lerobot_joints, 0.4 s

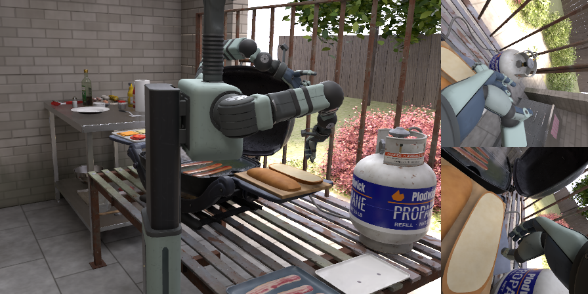R joints 101 -5 67 68 31 -20 -84, 501 170 355, 0 2 -100, 14 99 2, 26, tips 13 20 104, 17 59 105, 4 58 105, -11 59 102. L joints 148 54 75 139 60 12 113, 467 116 658, 68 -73 1, -48 -43 77, 39, tips 12 -4 104, 13 -74 105, 6 -37 62, -8 -34 55. Torso joints 781. Base. Camera -269 -1245 772, 27 93 -24, 96 -27 2
{"right_j1.pos": 101.2, "right_j2.pos": -5.2, "right_j3.pos": 66.7, "right_j4.pos": 67.7, "right_j5.pos": 30.6, "right_j6.pos": -20.1, "right_j7.pos": -83.9, "right_grip.pos": 33, "right_thumb_x.pos": 12.5, "right_thumb_y.pos": 19.9, "right_thumb_z.pos": 104.3, "right_index_x.pos": 17.3, "right_index_y.pos": 59.0, "right_index_z.pos": 105.5, "right_middle_x.pos": 3.7, "right_middle_y.pos": 58.4, "right_middle_z.pos": 105.2, "right_ring_x.pos": -10.7, "right_ring_y.pos": 59.0, "right_ring_z.pos": 102.3, "left_j1.pos": 148.0, "left_j2.pos": 54.4, "left_j3.pos": 75.1, "left_j4.pos": 139.4, "left_j5.pos": 60.4, "left_j6.pos": 12.1, "left_j7.pos": 113.2, "left_grip.pos": 49, "left_thumb_x.pos": 12.4, "left_thumb_y.pos": -3.7, "left_thumb_z.pos": 104.5, "left_index_x.pos": 12.7, "left_index_y.pos": -74.4, "left_index_z.pos": 105.1, "left_middle_x.pos": 5.5, "left_middle_y.pos": -36.7, "left_middle_z.pos": 62.4, "left_ring_x.pos": -8.0, "left_ring_y.pos": -33.8, "left_ring_z.pos": 54.9, "t1.pos": 780.7, "forward.pos": 0.0, "left.pos": 0.0, "turn_left.pos": 0.0}

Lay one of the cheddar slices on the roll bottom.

{"right_j1.pos": 101.3, "right_j2.pos": -5.4, "right_j3.pos": 66.7, "right_j4.pos": 67.6, "right_j5.pos": 30.7, "right_j6.pos": -20.1, "right_j7.pos": -83.8, "right_grip.pos": 33, "right_thumb_x.pos": 12.4, "right_thumb_y.pos": 20.1, "right_thumb_z.pos": 104.3, "right_index_x.pos": 17.2, "right_index_y.pos": 59.0, "right_index_z.pos": 105.5, "right_middle_x.pos": 3.6, "right_middle_y.pos": 59.1, "right_middle_z.pos": 105.3, "right_ring_x.pos": -10.6, "right_ring_y.pos": 59.6, "right_ring_z.pos": 102.3, "left_j1.pos": 148.0, "left_j2.pos": 54.8, "left_j3.pos": 75.1, "left_j4.pos": 139.5, "left_j5.pos": 60.4, "left_j6.pos": 12.0, "left_j7.pos": 113.1, "left_grip.pos": 49, "left_thumb_x.pos": 12.1, "left_thumb_y.pos": -3.5, "left_thumb_z.pos": 104.9, "left_index_x.pos": 12.6, "left_index_y.pos": -74.9, "left_index_z.pos": 104.7, "left_middle_x.pos": 5.5, "left_middle_y.pos": -36.7, "left_middle_z.pos": 61.7, "left_ring_x.pos": -8.0, "left_ring_y.pos": -33.8, "left_ring_z.pos": 55.0, "t1.pos": 780.7, "forward.pos": -6.8, "left.pos": 27.1, "turn_left.pos": 1.1}
